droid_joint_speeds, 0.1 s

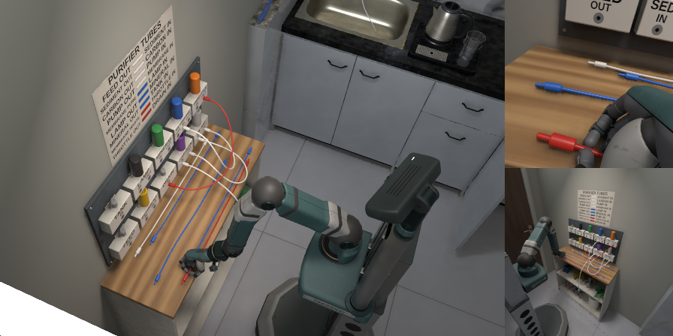R joints -22 47 124 -38 44, 536 227 797, 11 50 -86, 98 -21 1, 0, tips 18 37 107, 19 56 108, 7 43 73. Torso joints 625. Base. Camera 115 889 2517, 18 -57 -80, -92 -38 6

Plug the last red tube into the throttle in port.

[0.00, 0.00, 0.00, 0.00, 0.00, 1.00, 0.000, 0.000, 0.000, 0.005, -0.022, 0.000, 0.000, 0.000, 0.000, 0.000, 0.000, 0.000, 0.00]
